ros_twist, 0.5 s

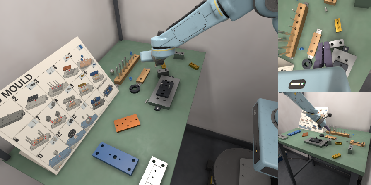R 664 -54 109, 34 -57 -75, -86 -51 0, 3. Camera 440 576 570, 33 -62 -71, -91 -41 -6

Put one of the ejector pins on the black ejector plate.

twist: {linear: {x: -0.147, y: 0.097, z: -0.043}, angular: {x: 0.00, y: 0.00, z: 0.00}}
gripper: {position: 0.000}
